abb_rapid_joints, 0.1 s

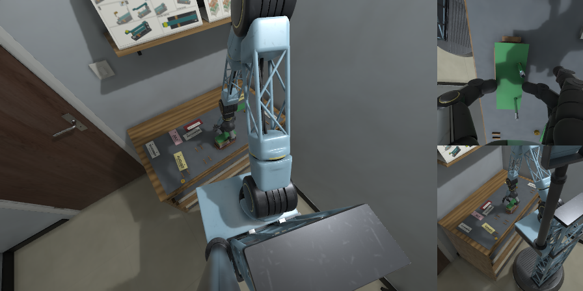R joints 5 37 2 130 -6 13 -16, 537 -26 898, 0 0 -100, 95 32 0, 46, tips 0 -37 159, 30 94 176, 0 33 161, -30 95 176. Torso joints 601. Base. Camera 5 184 1736, 48 -14 -87, -28 -96 0
MoveAbsJ [4.9,36.7,2.1,130.4,-5.9,13.0,-16.1], vmax, fine, tool0;
g_MoveTo 46.1;
Set_thumb [0.0,-36.6,159.1];
Set_index [30.3,94.5,176.1];
Set_middle [0.0,32.8,161.0];
Set_ring [-30.3,94.7,176.3];
Set_torso [601.1];
Set_base [0.0,0.0,0.0];

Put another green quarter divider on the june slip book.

MoveAbsJ [4.5,38.8,1.7,130.2,-6.0,10.9,-16.0], vmax, fine, tool0;
g_MoveTo 31.5;
Set_thumb [0.0,-32.8,157.7];
Set_index [30.3,94.3,176.8];
Set_middle [0.0,27.1,159.3];
Set_ring [-30.3,95.7,176.3];
